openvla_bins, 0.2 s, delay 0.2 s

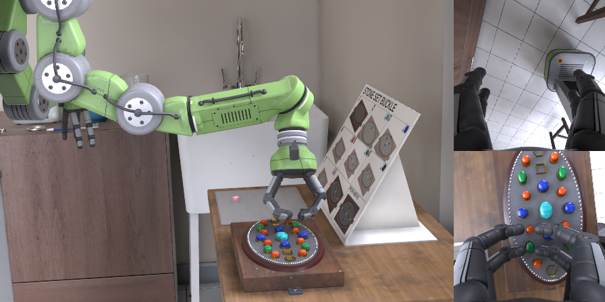R 136 138 1485, 2 98 -20, -100 3 3, 11, tips 18 -13 131, 18 14 131, -18 14 130, -18 -14 130. L -440 -34 2213, 4 97 23, 48 18 -86, 126, tips 18 74 147, 18 -74 147, -18 -74 147, -18 74 147. Base. Camera 541, -4 -97 -23

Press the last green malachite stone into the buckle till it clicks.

128 129 128 128 128 128 0 128 131 128 128 126 128 128 126 128 128 130 128 128 128 128 128 128 128 255 128 128 128 128 128 128 128 128 128 128 128 128 128 128 128
